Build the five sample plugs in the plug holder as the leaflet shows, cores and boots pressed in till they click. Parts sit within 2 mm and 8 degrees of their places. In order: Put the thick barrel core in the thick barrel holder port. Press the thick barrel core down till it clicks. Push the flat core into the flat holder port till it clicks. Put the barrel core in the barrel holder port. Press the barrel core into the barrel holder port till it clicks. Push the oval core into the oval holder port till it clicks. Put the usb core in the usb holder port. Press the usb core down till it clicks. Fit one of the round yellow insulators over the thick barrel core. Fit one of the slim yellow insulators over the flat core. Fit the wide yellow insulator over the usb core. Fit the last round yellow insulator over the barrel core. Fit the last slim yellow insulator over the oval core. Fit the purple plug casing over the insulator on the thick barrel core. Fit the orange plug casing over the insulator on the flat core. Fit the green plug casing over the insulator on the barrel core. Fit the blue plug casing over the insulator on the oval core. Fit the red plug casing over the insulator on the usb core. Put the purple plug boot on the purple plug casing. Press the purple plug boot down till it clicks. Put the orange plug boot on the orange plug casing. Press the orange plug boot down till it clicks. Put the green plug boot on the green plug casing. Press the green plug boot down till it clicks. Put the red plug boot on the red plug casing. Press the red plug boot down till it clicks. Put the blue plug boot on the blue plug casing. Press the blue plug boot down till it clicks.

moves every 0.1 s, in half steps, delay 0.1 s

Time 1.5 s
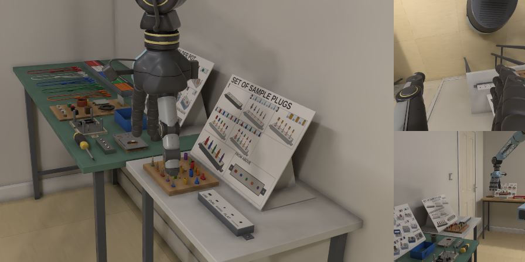C520 R490579463501600500473500596152t500408676i530590678m500590678r470590678e390456488

hold
Ri500503499r500503499
Ri500513494r500513494
Ri500520490r500520490
Ri500528482r500528482
Ri500522485r500522485
Ri500515489r500515489
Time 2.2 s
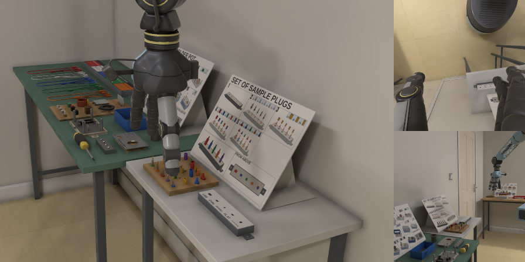C520 R490579463501600500473500596152t500407676i530613666m500590678r470613666e390456488

Ri500508494r500508494
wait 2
R500500502500502500500t500504500m500497500
R500500506500506500500t500507500m500493500
R500500512500514500500t500510500m500490500
R500500518500522500500t500511500m500489500
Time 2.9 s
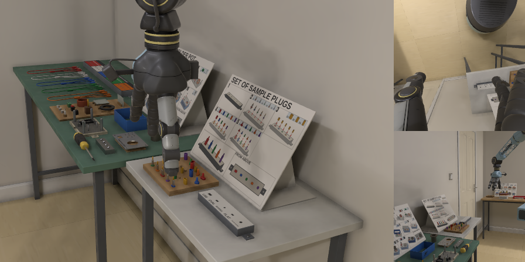C520 R490579463501600500474500597152t500411676i530624658m500587679r470624658e390456488

R498500524500532500500t500510499m500490499
R498498530500540500500t500508499m500489499
R500498536502548500500t500507499m500489499
R500500542502554500500t500506500m500489500
R498504548502560500500t500507500m500489500
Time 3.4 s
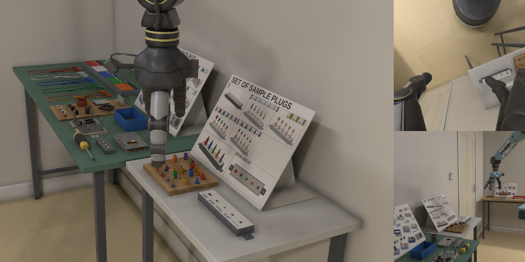C520 R489579471501600501510499600119t500425676i530624658m500568678r470624658e390455494

R498506554502568500500t500507500m500489500
R498508558502574500500t500508500m500489500
R498512560500576500500t500509500m500488500
R498516562500576500500t500509500m500488500
R498518562502576498500t500509500m500488500
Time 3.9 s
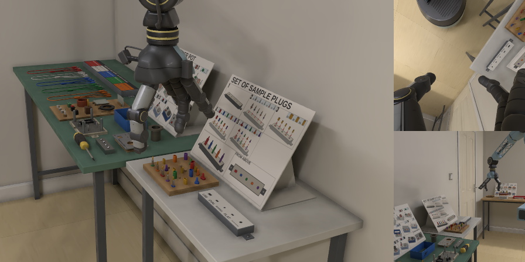C520 R489581484502600501562498579096t500434676i530624658m500553678r470624658e390454501

R498520560502576498500t500509500m500488500
R498520558502574498500t500509500m500488500
R498520558500574498500t500509500m500488500
R498520556500572498500t500509500m500488500
R498522556500570498500t500510500m500488500
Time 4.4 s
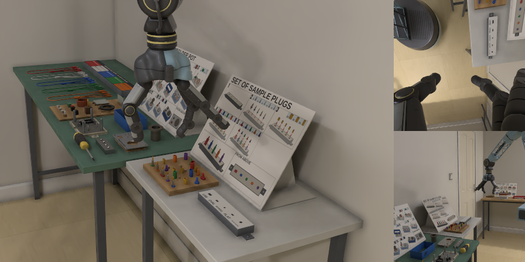C520 R489586499504600500597496522067t500446676i530624658m500536678r470624658e391453509

R500524556500570498500t500512500m500489500
R500524556500570498500t500512500m500489500
R498524556500570498500t500512500m500495500
R498524554500570498500t500512500m500495500
R498526556498570498500t500512500m500497500
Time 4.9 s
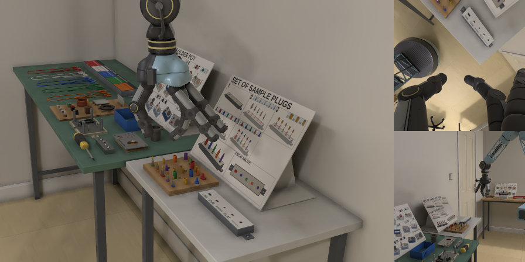C520 R488593514505600498592495460036t500461676i530624658m500520678r470624658e393453517

R500526556498570500500t500513500e520508530
R498526556498570500500t500513500e520510530
R500528554498570498500t500504499m500493498e522510534
R498530558498572498500t500515494i500498502m500474489r500498502
R498530560498572498500t500502500i500501499m500500501r500501499
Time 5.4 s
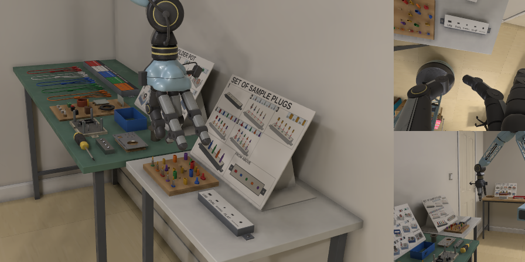C520 R488599528503600494550493414016t500477676i530624658m500517678r470624658e398455525

R500532562498574500500t500504499i500501499m500498500r500501499
R500534562498578500500t500499502i500502498m500514505r500502498
R500536564498580500500i500502498r500502498
R500538566498582500500
R500538568498584500500i500503497r500503497
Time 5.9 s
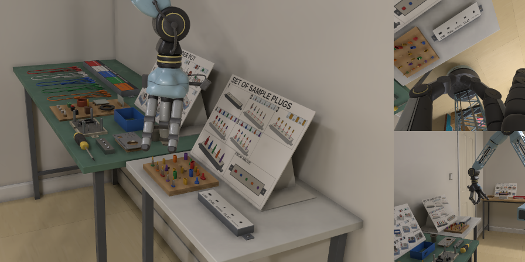C520 R488608544498600492485492402010t500481675i530623659m500514677r470623659e405460538

R500542568496584500500
R498542568498584500500
R500542566498582500500
R500542562498578502500e524532550
R500542558500570502500
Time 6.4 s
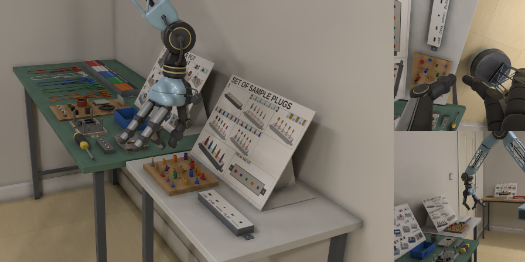C520 R487620563491599494418489444012t500481675i530622659m500517678r470622659e413470558

R500538552500562500500
R498532542500550500500e502532568
R498528534500540500500e490536590
R500526530500534500500e482542600
R500526528500532500500e482550600
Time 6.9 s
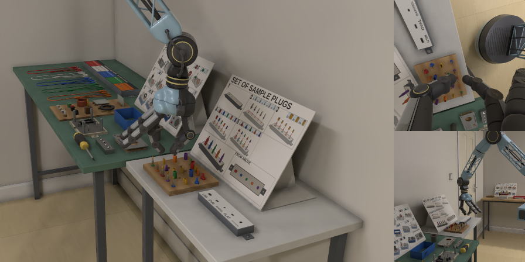C520 R487628574488599498402488486012t500481675i530622659m500517678r470622659e414476571

R500528528500530500500e480558602
R500528526500524500500e484554586
R500526520500516500500e488546564
R500524510500508500500e496534542
R500522504500504500500e498528530
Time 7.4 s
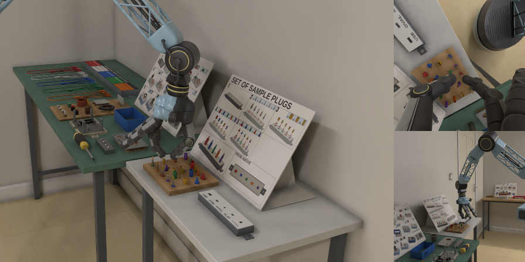C520 R487636581488599501401488511012t500481675i530622659m500517678r470622659e410491596

R500516502e500522522
R500514500e498518520
R500508500e498514518
R500506498e496514516
Re496508510
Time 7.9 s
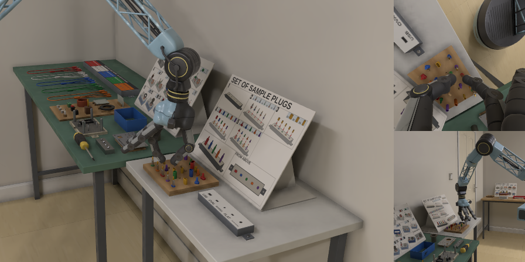C520 R487639582488599501401488512012t500481675i530622659m500517678r470622659e409495600

hold
hold
hold
R500506496
R500512490
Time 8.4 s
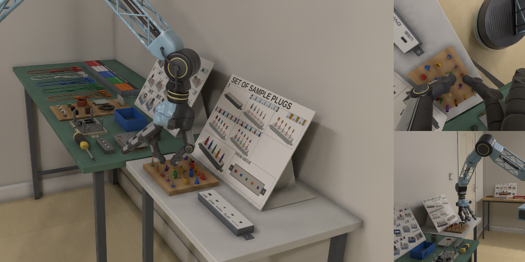C520 R487639582488599501401488512012t500481675i530622659m500517678r470622659e409496602

R500522488
R500528490
R500534494
R500536496
R500530498
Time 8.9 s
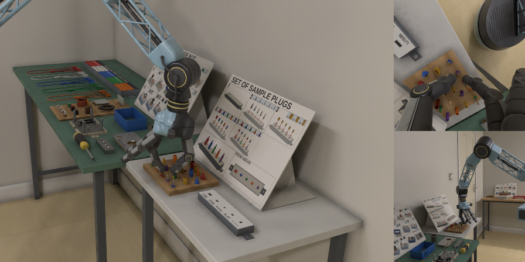C520 R487646580488599501401487512012t500481675i530622659m500517678r470622659e412499602

R500520500
hold
R500502500
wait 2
Rt500503500i500502498m500497500r500502498
Rt500504500m500496500
Rm500496500
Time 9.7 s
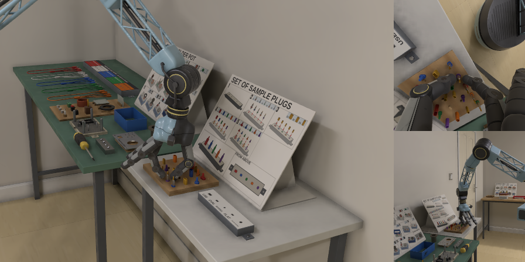C520 R487650580488599501401488512012t500481675i530622659m500516678r470622659e414502602

Rt500504500i500503497m500496500r500503497
Rt500504500m500496500
Rt500504500m500495500
Rt500506497i500503497m500489495r500503497
Rt500521489i500500499m500467481r500500499
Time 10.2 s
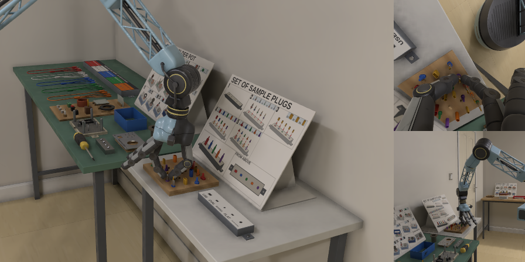C520 R487650580488599501401488512003t500486676i530621661m500512679r470621661e414502602

Rt500533479i500497503m500451463r500497503
Rt500536476i500494505m500448458r500494505
R500494500t500536477i500494505r500494505
R500484500t500535478i500493505m500448459r500493505
R500466498i500494504r500494504
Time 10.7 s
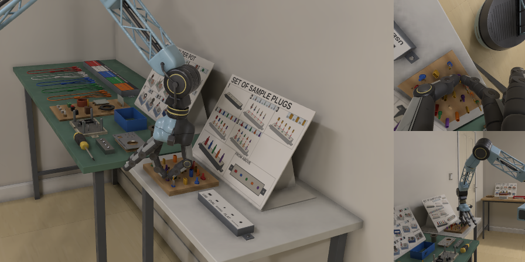C520 R487650580488599501401488512000t500489674i530615665m500510677r470615665e414502602

R502448496i500496503m500447458r500496503
R518442480500498500500i500495503r500495503
R542452452500494500500
R568470424500490500500i500498501r500498501
R580486406500484500500i500497501r500497501e566520456
